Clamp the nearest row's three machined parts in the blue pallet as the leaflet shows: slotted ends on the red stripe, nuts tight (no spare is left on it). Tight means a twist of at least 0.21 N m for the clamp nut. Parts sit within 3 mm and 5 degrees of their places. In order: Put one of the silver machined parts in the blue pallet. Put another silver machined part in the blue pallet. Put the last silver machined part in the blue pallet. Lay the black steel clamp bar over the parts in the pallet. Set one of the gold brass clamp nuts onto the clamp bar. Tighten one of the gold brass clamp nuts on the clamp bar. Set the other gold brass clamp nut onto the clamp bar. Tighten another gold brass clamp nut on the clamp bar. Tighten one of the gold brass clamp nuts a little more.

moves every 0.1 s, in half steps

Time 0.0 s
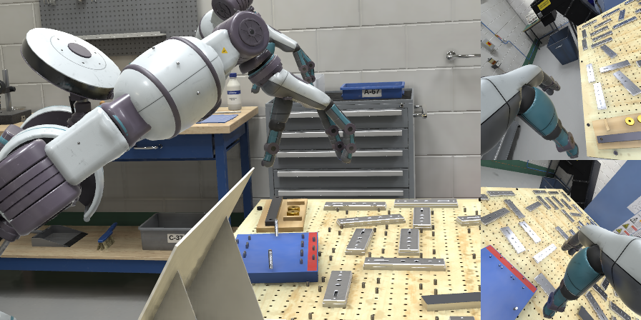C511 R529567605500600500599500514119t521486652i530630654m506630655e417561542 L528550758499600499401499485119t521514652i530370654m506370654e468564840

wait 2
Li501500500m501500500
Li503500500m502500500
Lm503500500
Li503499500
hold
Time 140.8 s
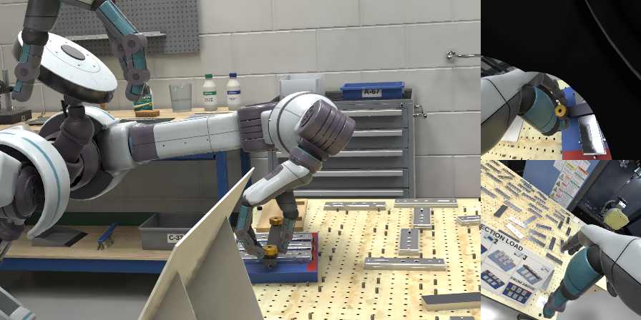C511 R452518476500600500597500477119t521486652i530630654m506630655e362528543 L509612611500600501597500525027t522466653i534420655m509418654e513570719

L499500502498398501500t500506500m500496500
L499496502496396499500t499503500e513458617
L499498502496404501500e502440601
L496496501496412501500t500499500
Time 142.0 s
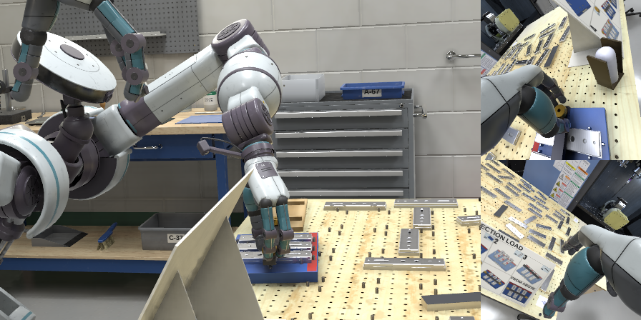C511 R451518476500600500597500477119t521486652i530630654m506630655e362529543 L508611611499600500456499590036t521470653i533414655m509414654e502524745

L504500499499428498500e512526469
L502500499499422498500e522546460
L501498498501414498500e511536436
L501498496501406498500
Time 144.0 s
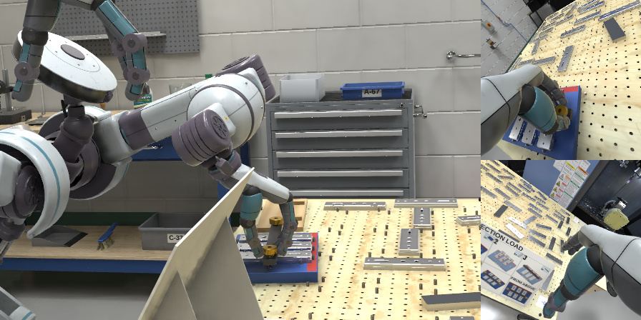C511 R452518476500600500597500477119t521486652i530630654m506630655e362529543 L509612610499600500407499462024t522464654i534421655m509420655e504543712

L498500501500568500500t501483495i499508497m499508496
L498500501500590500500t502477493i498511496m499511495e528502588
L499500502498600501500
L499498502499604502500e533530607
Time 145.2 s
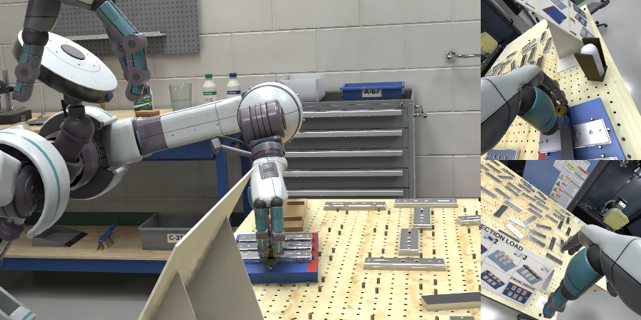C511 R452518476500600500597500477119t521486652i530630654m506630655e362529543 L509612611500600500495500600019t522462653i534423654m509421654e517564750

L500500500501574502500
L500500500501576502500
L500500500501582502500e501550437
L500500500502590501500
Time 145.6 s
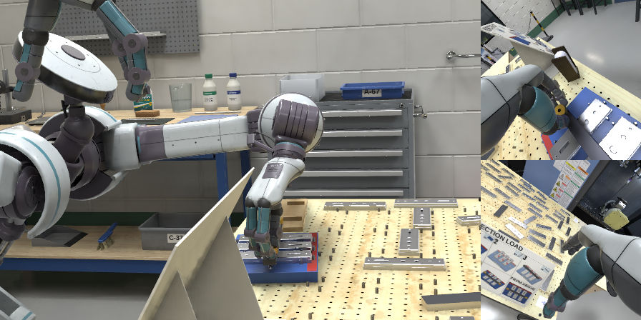C511 R452518476500600500597500477119t521486652i530630654m506630655e362529543 L509612611500600499551501586019t521462653i534424654m509421654e518577742

L500500500502594501500
L500500500502600501500e481502391
L500500500504604499500e472478383
L499500498503604497500e465454387
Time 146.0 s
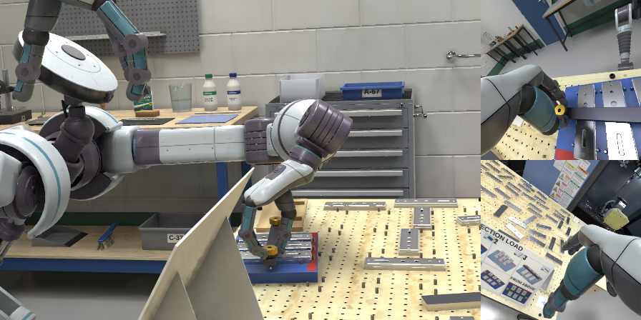C511 R452518476500600500597500477119t521486652i530630654m506630655e362529543 L510612611499600498595502530019t521462653i534424654m509421654e514580721

L498498499504580499500e468440411
L498498499506538498500
hold
hold
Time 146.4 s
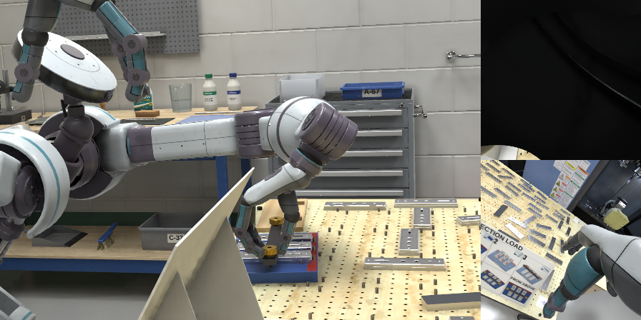C511 R452518476500600500597500477119t521486652i530630654m506630655e362529543 L510612611499600499600501494019t522463653i534424654m509422654e510572710

L499498502501500498500
hold
hold
Lt500489497i499505498m500505498e499490498
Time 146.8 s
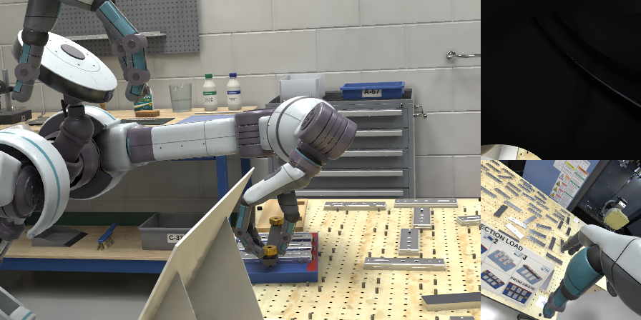C511 R452518476500600500597500477119t521486652i530630654m506630655e362529543 L510612611499600499600501494019t522463653i534424654m509422654e510572710

L498498501502498499500t500499500i500501500m500501500e499486502
L498498501502494499500t500501500i500499500m500499500e500486506
L499498502502490499500
L501500502500478500500t500500499i500499500m500499500
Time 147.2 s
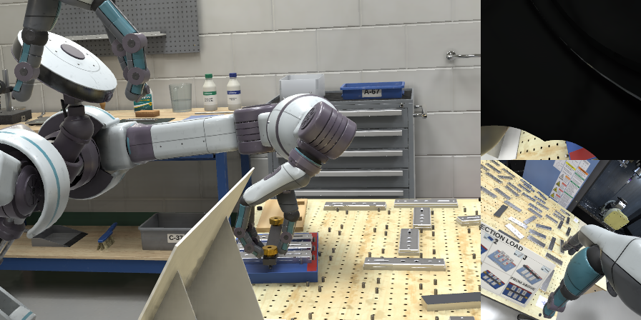C511 R452518476500600500597500477119t521486652i530630654m506630655e362528543 L509612611499600500600501498024t522465653i535423654m509420654e510570711

L501502502500460500500i500498500m500499500
L501500502500432500500t501503500i500495500m500495500e523494579
L499500502499408498500t500506500i500492500m500494500
L499498504498398499500t500506500i499493500e523474614
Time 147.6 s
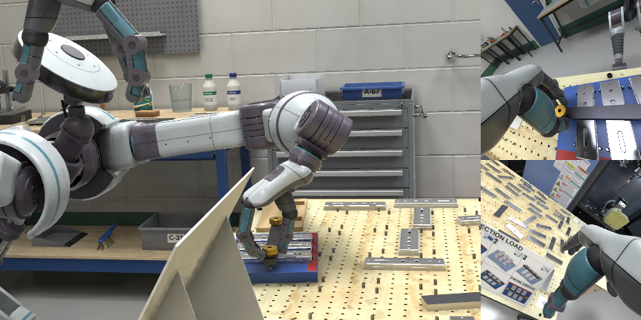C511 R452518476500600500597500477119t521486652i530630654m506630655e362529543 L509612611500600502590499543031t522468653i535418654m509416654e514569725

L499498502496398501500t500503500e513460615
L498498501496404501500t500500501
L498500499496412501500t500499500e491426578
L498500499496420499500t500499500
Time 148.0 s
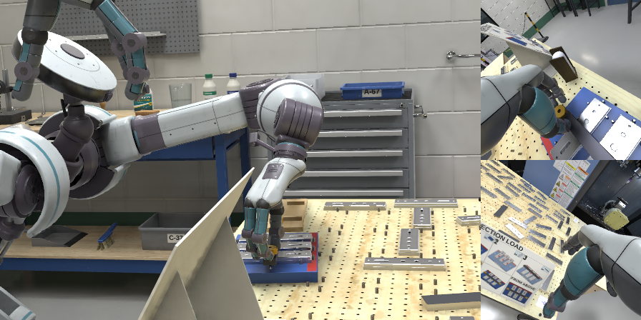C511 R451518476500600500597500477119t521486652i530630654m506630655e362529543 L509612611499600502540499592037t521471653i534414654m509414654e515556744

L498498501496428499500
L498498501498432499500e464394519
L500500500498434499500
L498498501498436499500e446386487
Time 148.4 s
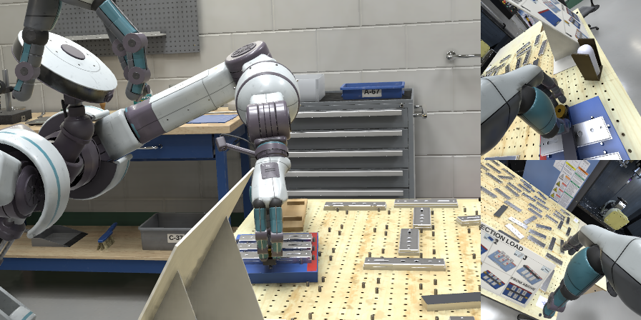C511 R452518476500600500597500477119t521486652i530630654m506630655e362528543 L509612611499600501489499599036t522471653i534414654m509414654e508535748

L498500501498438499500e454414478
L500498500499438498500e473454479
L501500498499434498500e497498476
L503500497499428498500e512526469
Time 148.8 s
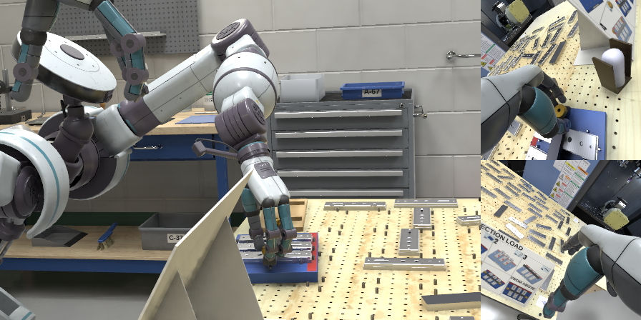C511 R451518476500600500597500477119t521486652i530630654m506630655e362529543 L509612611499600500445499584036t522471653i534414654m509414654e502524744

L503500497499422498500e521548458
L501498498501414498500e511536436
L501500496501406498500
L501498496501402498500e484508401
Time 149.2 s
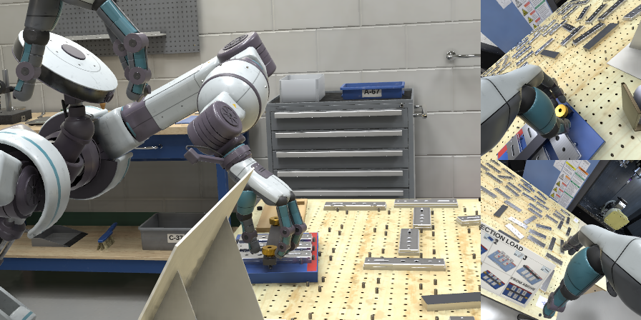C511 R452518476500600500597500477119t521486652i530630654m506630655e362528543 L509612610498600499406498535036t522471653i534414654m509414654e504531732

L499498496503400497500e498548399
L501500498503398497500e501570398
L504502499503404497500e495564404
L502502499504438499500
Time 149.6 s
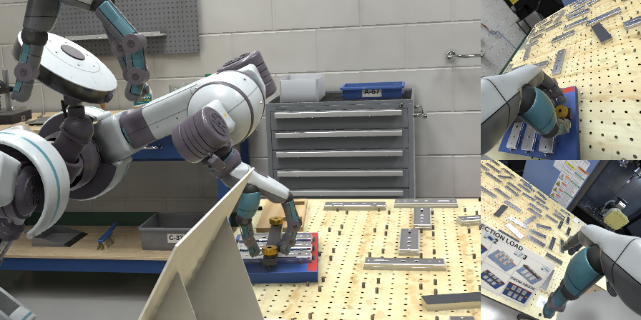C511 R452518476500600500597500477119t521486652i530630654m506630655e362529543 L509611610499600498407498463036t522471653i534414654m509414654e504542713

L498500499
L498498501503496497500
hold
Lt500499500i500501500m500501500
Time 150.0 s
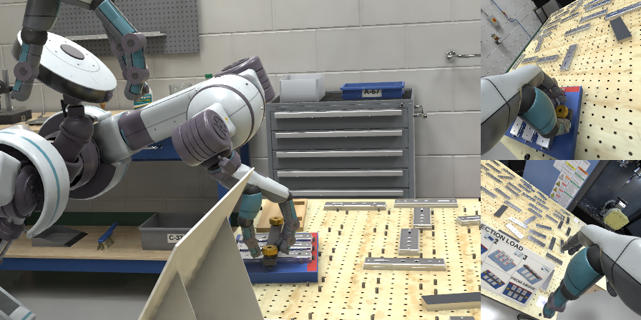C511 R451517476500600500597500477119t521486652i530630654m506630655e362529543 L509611610500600500411500454036t522471653i534414654m509414654e503544709

L500502500t500495500i500505500m500505500
L501502502502502501500t500492500i500508500m500508500
L501500502502506501500t500489500i500510500m500510500
L500500500500510500500t500496500i500505500m500505500
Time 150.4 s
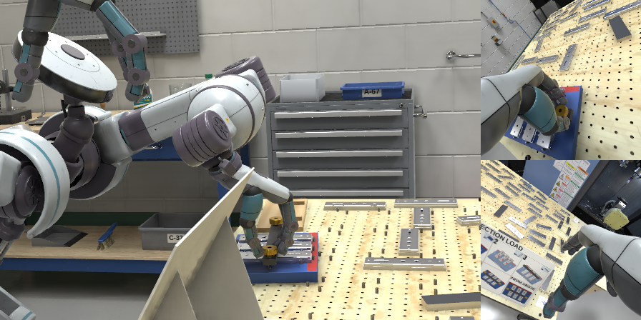C511 R452518476500600500597500477119t521486652i530630654m506630655e362529543 L509612610499600501410500456023t522464653i534421655m509421655e503544709

L498500501500522500500t499500500i500500499m500501500
L498502501500540500500t500492497i499503498m500504497
L498502501498566501500t501483495i499508498m500508496e518492563
L498500501498590501500t501481494i499510498m500509496
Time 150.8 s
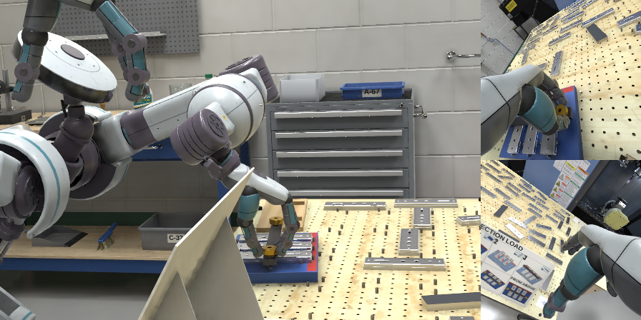C511 R452518476500600500597500477119t521486652i530630654m506630655e362529543 L509612610500600501401500485021t522463653i534421654m509421654e506543717

L499498502498602501500t501485495i499507498m500508497e533514605
L499498502499604502500t502483495i498508498m500509497
L499500502499602502500t502481494i498509497m499511496e531546601
L499500502497598503500t502480494i498510497e521536588
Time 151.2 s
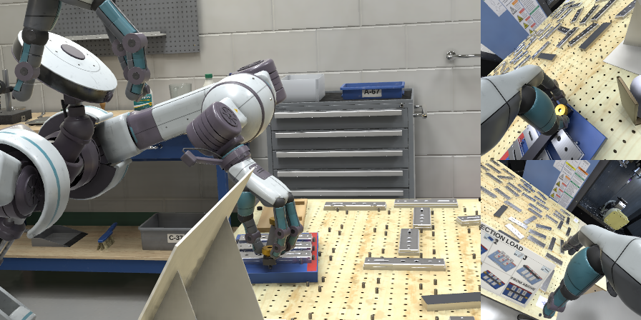C511 R452518476500600500597500477119t521486652i530630654m506630655e362529543 L509612610501600502418499557020t522462652i534422654m509421654e512548738

L499498502497590503500e515532575
L499498502499582502500
L498498501499576504500
L498498501499574504500
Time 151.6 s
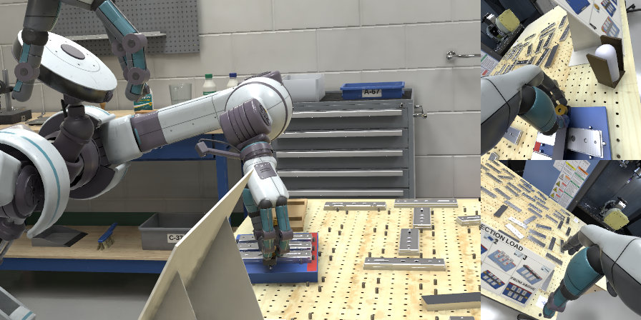C511 R452518476500600500597500477119t521486652i530630654m506630655e362529543 L509612611501600502468499595020t522462653i534422654m508421654e515557749

L500498500499574504500e512562507
L500498500499574504500
L498500501501576502500
L499500502501576502500
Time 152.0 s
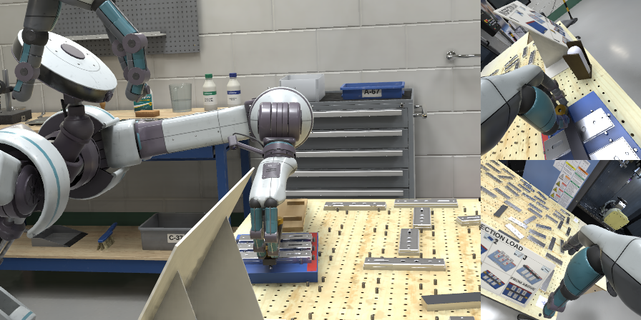C511 R452518476500600500597500477119t521486652i530630654m506630655e362528543 L509612611500600500523500597020t522462653i534422654m508422654e517571747

L501498502502582501500e500550442
L498498501502588501500
L498498501502594501500e489526403
L500498500502600499500e481500391
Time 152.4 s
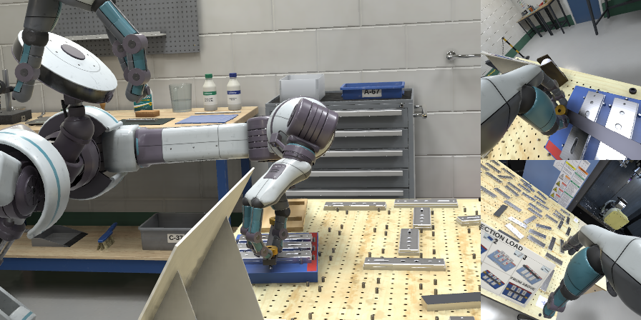C511 R452518476500600500597500477119t521486652i530630654m506630655e362529543 L509612611499600499577501564020t521462653i534423654m508422654e517581732

L500498500504604499500e471482387
L498498501504604499500e465454387
L498498501504580499500e469444415
L498498501503538497500
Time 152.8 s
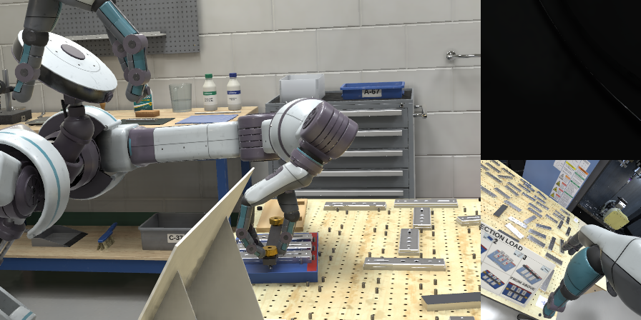C511 R452518476500600500597500477119t521486652i530630654m506630655e362528543 L510612611498600499600502498020t522463653i534423654m508423654e511574711

L499498502503510497500
L499498502
Lt500479493
Lt500489497i499504499m500505498e499484502
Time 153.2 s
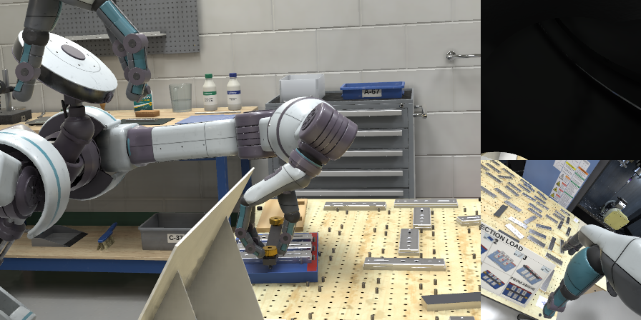C511 R452518476500600500597500477119t521486652i530630654m506630655e362529543 L510612611499600499600501493020t522463653i533423654m508423654e510573710

L499498502503498497500t501500500i500501500m500501500
L499498502501496498500t500501500i500499500m500499500e501484502
L499498502502492499500
L501500502502484499500t500499500i500498500m500498500
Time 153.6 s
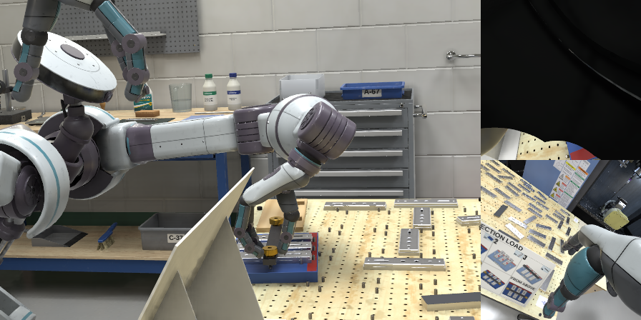C511 R451518476500600500597500477119t521486652i530630654m506630655e362529543 L509612611499600500600501496024t522466653i534422654m508422654e510570710

L501500502499470498500t500499500
L501500502499446498500t501503500i500495500m500494500e520498563
L499500504500420500500t500505499i500494500m500494500e525490595
L499500504500402500500t500506499i500494500m501495500
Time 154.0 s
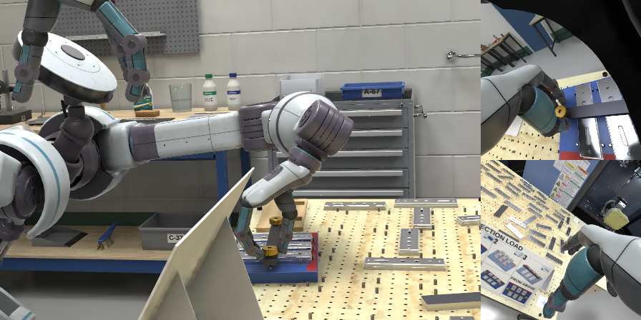C511 R452518476500600500597500477119t521486652i530630654m506630655e362529543 L509612611500600502594499534031t522469653i534418654m508417654e514569722

L501498502498396499500t499502500m501497500e518468618
L498500501496400499500e507448610
L498498501496408499500
L498498501496416499500e487422570
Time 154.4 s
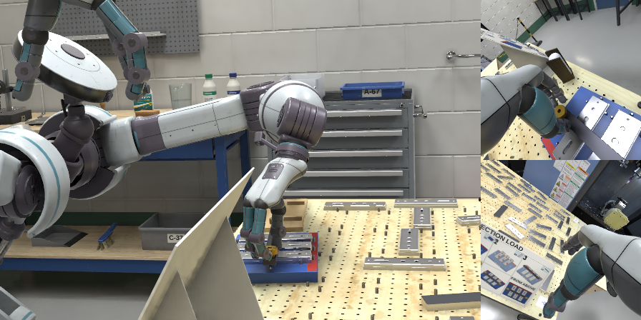C511 R452517476500600500597500477119t521486652i530630654m506630655e362528543 L509612611500600502547498588037t521471653i534414654m509414654e515559743

L500500500496424499500
L500500500496430499500e469398528
L498498501496432499500
L498498501498434499500e449384490
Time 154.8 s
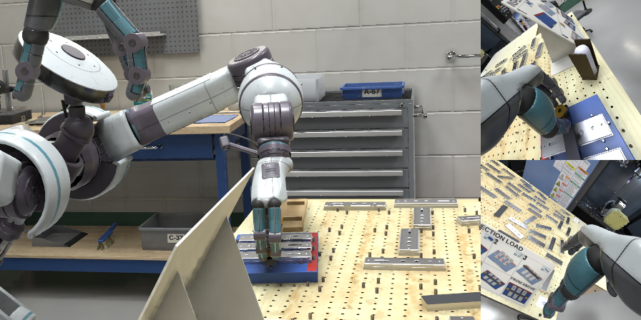C511 R452518476500600500597500477119t521486652i530630654m506630655e362528543 L509612611499600501495499600036t521471653i534414654m509414654e509537748

L498500501499438498500
L499500498499440498500e465436479
L501500498499436498500e488482481
L504502499499430498500e505514476
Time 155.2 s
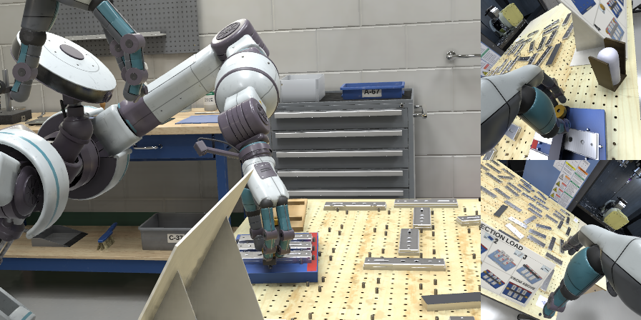C511 R451518476500600500597500477119t521486652i530630654m506630655e362529543 L508612611498600501451498587036t521471653i534414654m509414654e502524744

L504498499499426496500e516534468
L501498498499418496500e521550450
L501498496501408498500
L501500496501402498500e485504404
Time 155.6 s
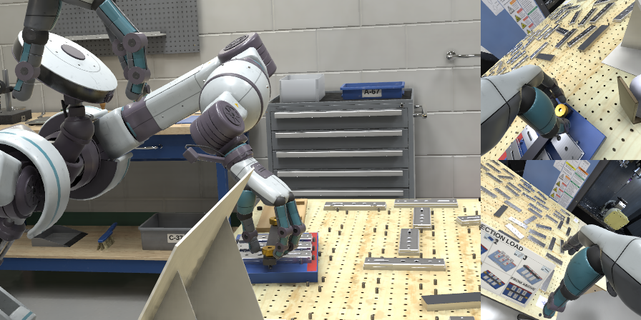C511 R452518477500600500597500477119t521486652i530630654m506630655e362529543 L509612611498600500410498543036t521471653i534414654m509414654e505531734

L501498496503402495500e483512399
L501502498503400497500e484528396
L503500497503398497500e498568399
L502500499503420497500e504574422
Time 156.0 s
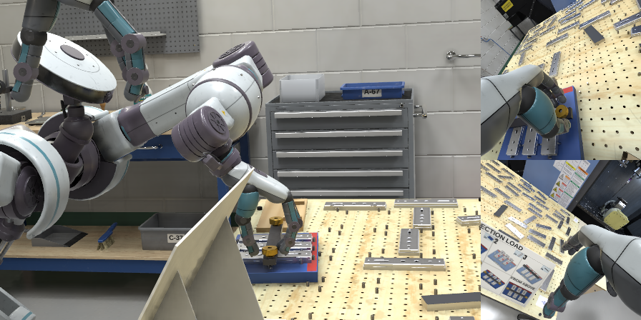C511 R451518476500600500597500477119t521486652i530630654m506630655e362529543 L509611610499600499404498470036t521471653i534414654m509414654e503539715

L502502499503460497500
hold
hold
hold
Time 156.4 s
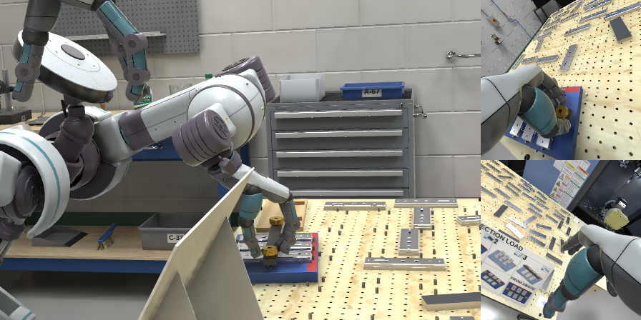C511 R451518476500600500597500477119t521486652i530630654m506630655e362529543 L509611610500600500411500454036t521471653i534414654m509414654e503544709

hold
L502504499t500498500m500501500
L500504500501502502500t500494500i500504500m500505500
L498502501501506502500t500491500i500508500m500508500
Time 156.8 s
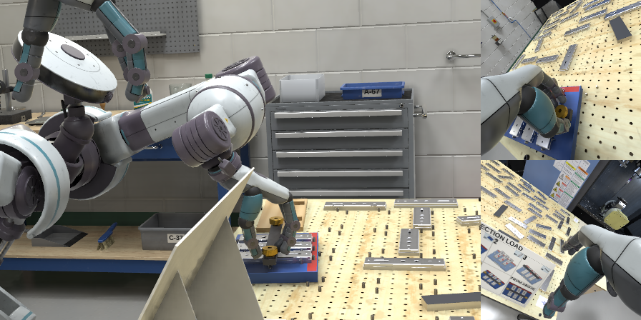C511 R452518476500600500597500477119t521486652i530630654m506630655e362529543 L509612610500600500411500455034t521469653i534415654m509415654e503544709

L500500500500510500500t500490500i500510500m500510500
L500500500500522500500t500497500i500501500m500501500
L500500500500538500500t501490497i499502499m500503498
L498502501500566500500t502481494i499505498m500507496e520496561
